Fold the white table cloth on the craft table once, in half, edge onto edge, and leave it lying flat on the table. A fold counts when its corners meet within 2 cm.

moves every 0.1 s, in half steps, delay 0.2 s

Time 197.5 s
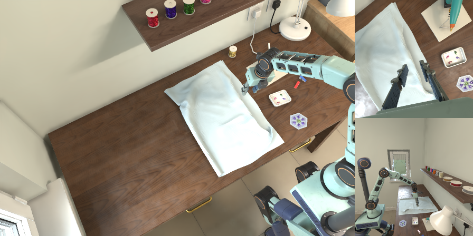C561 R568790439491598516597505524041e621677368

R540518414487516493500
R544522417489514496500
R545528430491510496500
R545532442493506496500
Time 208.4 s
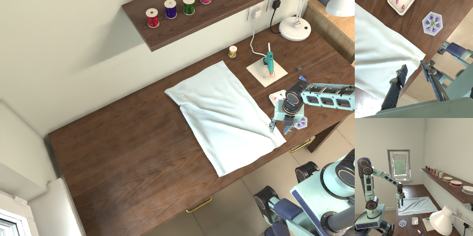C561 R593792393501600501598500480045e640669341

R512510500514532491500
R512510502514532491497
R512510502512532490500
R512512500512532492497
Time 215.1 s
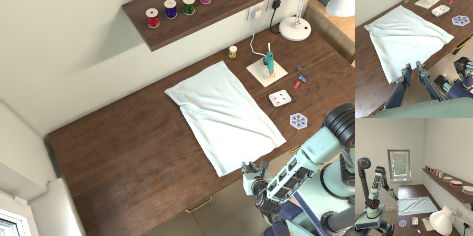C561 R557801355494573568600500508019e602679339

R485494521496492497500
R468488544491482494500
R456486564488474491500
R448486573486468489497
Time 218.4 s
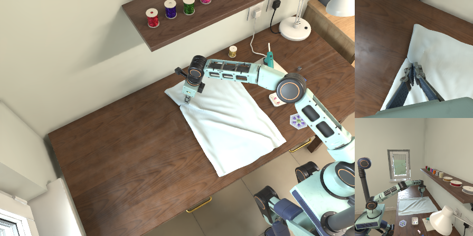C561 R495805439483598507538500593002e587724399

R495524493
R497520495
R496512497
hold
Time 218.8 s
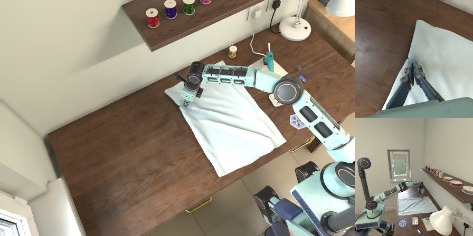C561 R494812438483598508538500593002e586728400

R500500500
hold
hold
R500482500500500500505
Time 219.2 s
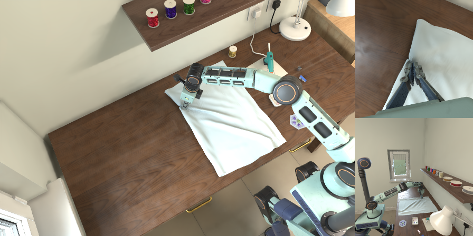C561 R494814437483598508538500593002e585728400

R500462500500500500513
R502448498
R509444498500500500528
R524444491
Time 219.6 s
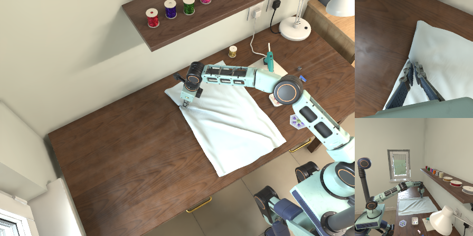C561 R494810437483598508538500593011e586727399

R540450484500500500529
R543462480
R536476483
R520490490498500500500
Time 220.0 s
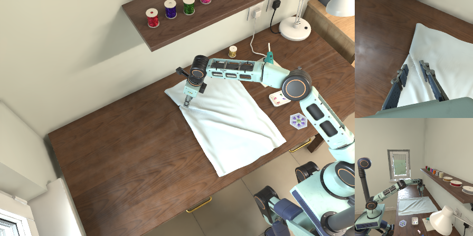C561 R498798435482598508538499593046e592717398

hold
hold
hold
hold
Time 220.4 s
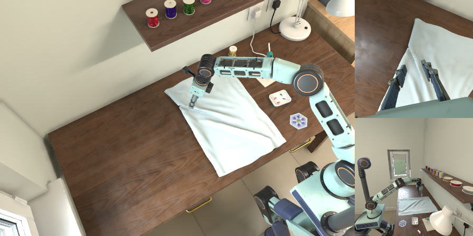C561 R504795433482598508538500592050e597711398

hold
R515486487498506498514
R530470474496512497536
R545456462497516495500
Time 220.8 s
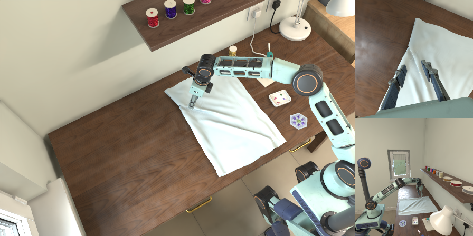C561 R504795433482598507538500592050e597711398

R552452456497518493540e539446478
R555446452495520493532
R555446452495522495537
R552450454495520495500
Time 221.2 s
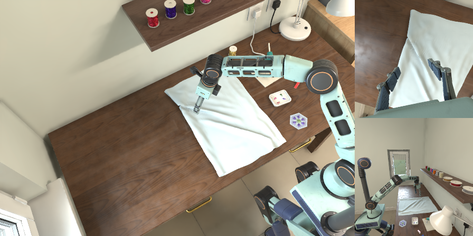C561 R513785424487599507550501587098e604701394

R550454457495518493520
R537462467495514493500
R525472477495510495500
R515486487496506497500
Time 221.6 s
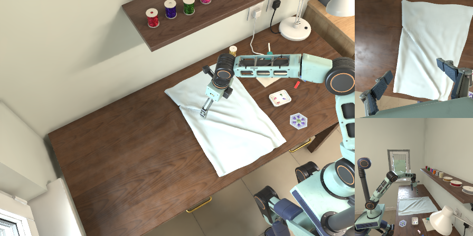C561 R524774414491599506562501578137e612689386

hold
hold
hold
hold
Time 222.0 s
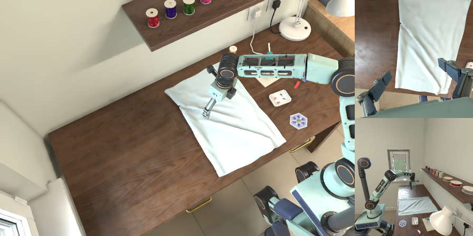C561 R527772411492600505565502576138e615686383

hold
hold
hold
hold
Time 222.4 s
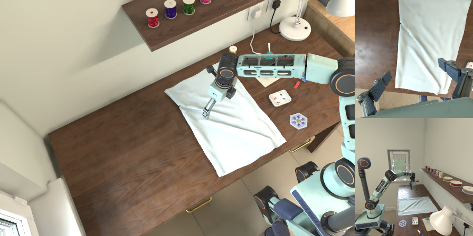C561 R527772412492600504565502576138e615687383

hold
hold
hold
hold
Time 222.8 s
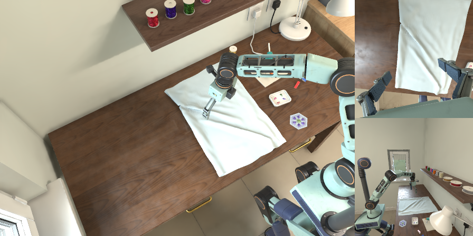C561 R527772412492600504565502576138e615687383

done
